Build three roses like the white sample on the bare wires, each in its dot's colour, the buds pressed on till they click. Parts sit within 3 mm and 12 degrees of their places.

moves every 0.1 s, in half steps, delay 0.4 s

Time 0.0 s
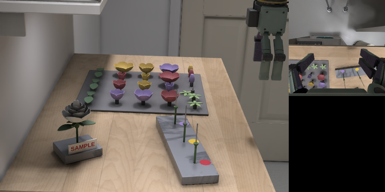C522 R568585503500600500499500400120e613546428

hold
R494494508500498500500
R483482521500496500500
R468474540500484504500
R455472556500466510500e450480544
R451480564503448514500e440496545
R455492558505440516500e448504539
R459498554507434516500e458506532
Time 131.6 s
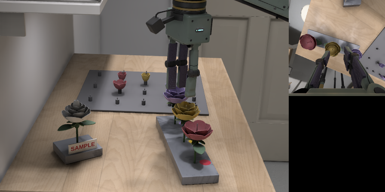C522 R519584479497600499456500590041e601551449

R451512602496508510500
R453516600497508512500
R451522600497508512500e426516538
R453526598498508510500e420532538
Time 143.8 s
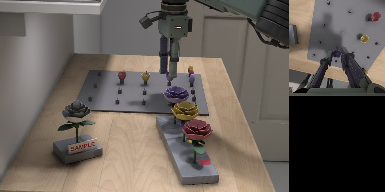C522 R519596543500600500472500596024e568548468

R501468392500488500500
R501472392498488500500
R501478392498488500500
R499492404498490498500
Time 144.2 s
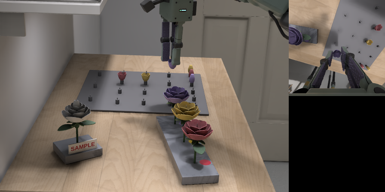C522 R519585524500600501465499594024e580547460

R500504416498492500500
R501520442498494500500
R500528466500496500500
R499520486
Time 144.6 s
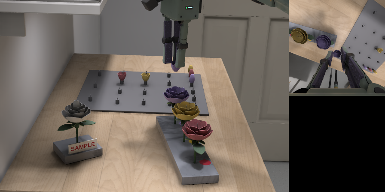C522 R520580502500600501457499590024e591548454

R500508496
hold
hold
R500504500
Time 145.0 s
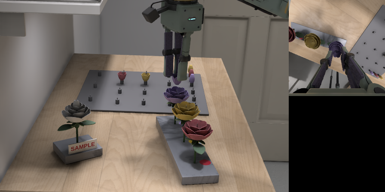C522 R520585493500600501454499589024e595551451

R500508500
R500510498
R500510498
R500510500
R500510500
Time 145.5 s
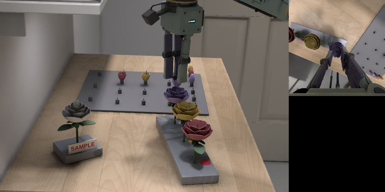C522 R520585493500600500455500589024e595552451

R500510500
R500510500
R500508500
R500506500
